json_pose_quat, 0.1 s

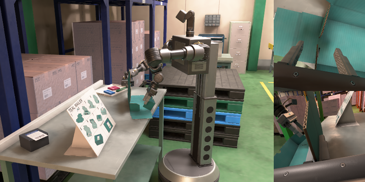R 533 -116 995, 14 99 0, 99 -14 5, 3. L 454 134 938, 50 -7 -86, -14 -99 0, 70. Base. Camera 915 1908 1589, -21 -93 -30, -97 22 -1
{"right": {"position": [0.533, -0.116, 0.995], "rotation": [0.451, -0.519, -0.478, -0.546], "gripper": 0.003}, "left": {"position": [0.454, 0.134, 0.938], "rotation": [0.019, 0.963, -0.067, 0.260], "gripper": 0.070}, "base": [0.000, 0.000, 0.000]}

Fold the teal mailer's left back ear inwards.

{"right": {"position": [0.533, -0.116, 0.993], "rotation": [0.451, -0.521, -0.479, -0.544], "gripper": 0.000}, "left": {"position": [0.458, 0.133, 0.893], "rotation": [0.020, 0.963, -0.067, 0.260]}}
